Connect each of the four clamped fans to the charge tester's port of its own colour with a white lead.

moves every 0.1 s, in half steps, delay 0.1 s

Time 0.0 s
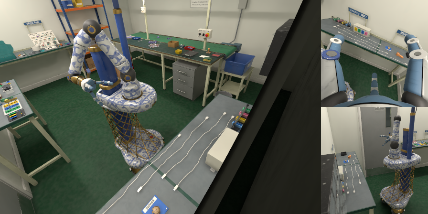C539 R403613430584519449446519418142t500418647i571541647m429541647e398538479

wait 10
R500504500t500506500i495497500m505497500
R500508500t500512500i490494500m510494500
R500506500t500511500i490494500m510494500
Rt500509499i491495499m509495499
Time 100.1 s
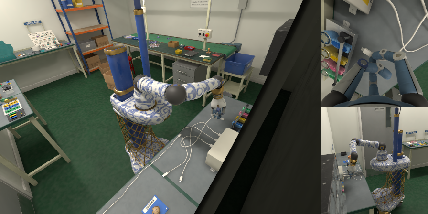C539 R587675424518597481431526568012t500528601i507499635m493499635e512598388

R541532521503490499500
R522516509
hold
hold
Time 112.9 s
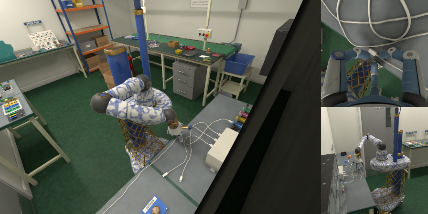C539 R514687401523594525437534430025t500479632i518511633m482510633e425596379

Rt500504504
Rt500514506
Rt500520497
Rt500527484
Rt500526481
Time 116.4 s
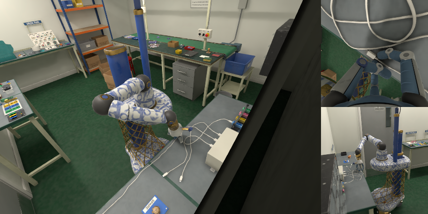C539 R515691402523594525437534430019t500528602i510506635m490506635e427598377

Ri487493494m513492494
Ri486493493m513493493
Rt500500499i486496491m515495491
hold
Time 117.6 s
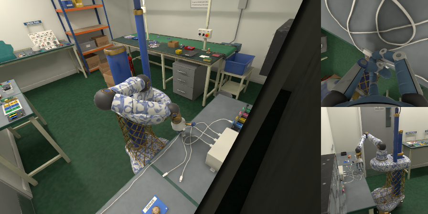C539 R522682407525594521427533440012t500528603i507499636m493499635e432591377

R581478551499538502500e602468488
R578484552500538500500e606470496
R577488549500538500500e608476501
R574492546499540502500e608484506
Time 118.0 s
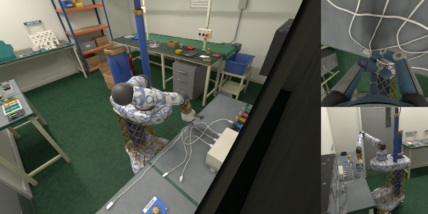C539 R542677418529595512412531464012t500528602i507499636m493499635e459583375

R572494545499540502500e606492511
R570496544498538499500e603494519
R569498543500538500500e602498525
R569498543499538502500e599502528
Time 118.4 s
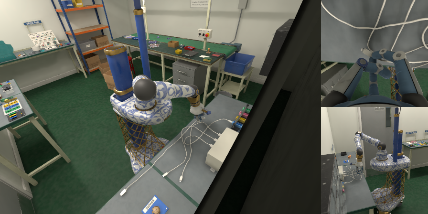C539 R557677427530595503405530489012t500528603i507499636m493499635e481581379

R569498542499540502500e597506533
R569498542499538502500e592508538
R571500542500538500500e590510544
R573500543500538500500e588512549
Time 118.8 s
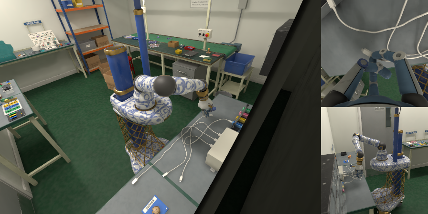C539 R572677436528596495406529516012t500528603i507498636m493499635e501583387

R576500542501538503500e584516554
R578500541501538503500e580520557
R583502541500538500500e578524563
R590502539500538500500e577528571
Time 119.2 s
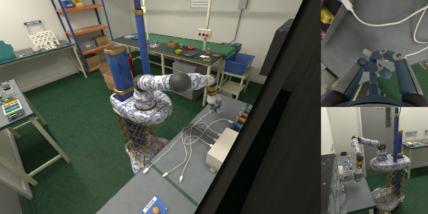C539 R589677444524596488413527542012t500528602i507498636m493499635e519587399

R593504536500536500500e572536573
R589506526502532501500
R581506514500526500500
R565508499500520500500
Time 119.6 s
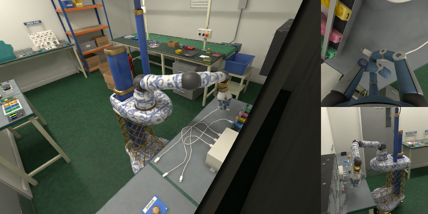C539 R607678450519597483425525561012t500528603i507498636m493499635e532595414

R548508489501512498500
R524504488
hold
R498498499498500499500
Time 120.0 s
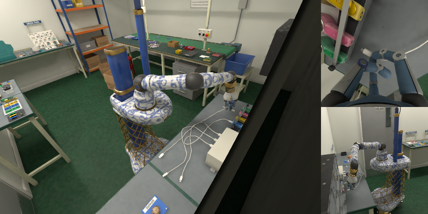C539 R613679448518597482429525565012t500528603i507498636m493499635e535598418

R498498499
hold
R503500497502502496500
R513498488506510492500
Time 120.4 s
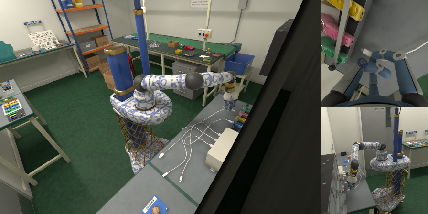C539 R613679448519596482430526566012t500528603i507498636m493499635e535598417

R521498481509514489500
R518498483506510492500
R510498491
hold
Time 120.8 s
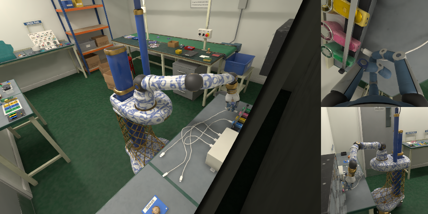C539 R617679445523596484436527572012t500528603i507498636m493499635e534598415

hold
hold
R501502498
R502502496
R502502496
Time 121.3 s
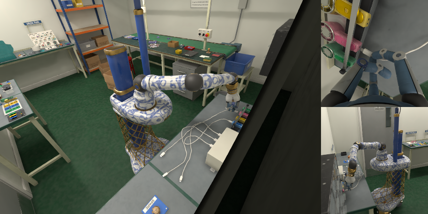C539 R617679445523596484436528571012t500528602i507498636m493499635e534599416

hold
R503500497
R506498496
R507498494
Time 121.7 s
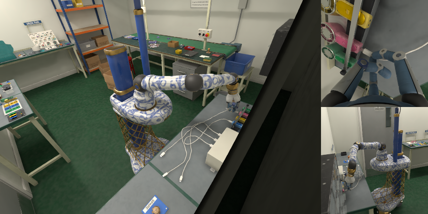C539 R618679444523596484436528572012t500528603i507499636m493499635e534599416

R507498494
R508498492496500494500
R508498492490500487500
R506498492483500482500
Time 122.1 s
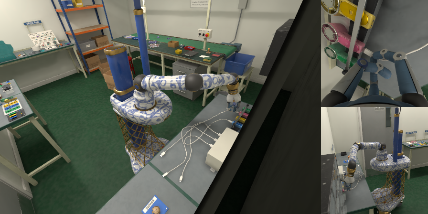C539 R619679444526595482436530571012t500528602i507501637m494502636e534599416

R506498492482500480500
R506498490482502480500
R509498489483502482500
R508498490488500488500i485493489
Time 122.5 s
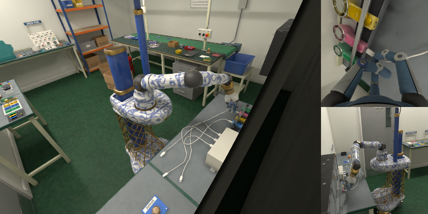C539 R620679443539587471442548566014t500528603i507505638m494505637e534594417

Rt500500499i488493491m514491488
hold
hold
R508496486489502489500
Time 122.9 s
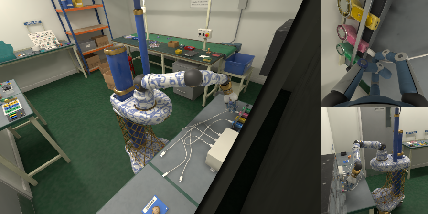C539 R620679443541586469443550565015t500528602i508506638m494506637e534593418

R509494482482502480500e500494504
R511494483485502483500
hold
R510500487
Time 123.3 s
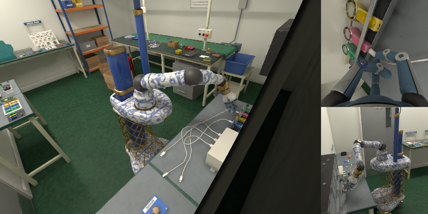C539 R620677442548579462448560561016t500528602i509506638m495507637e534592419

R510502487498500499500
hold
R514500486495500496500
R517500485493500491500
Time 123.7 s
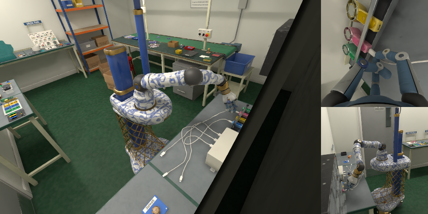C539 R620677442548579462448561560016t500528602i510505638m495507636e534592419

R520500482489500489500
R521500481491500490500
R520502482492500492500
R520500478494502493500
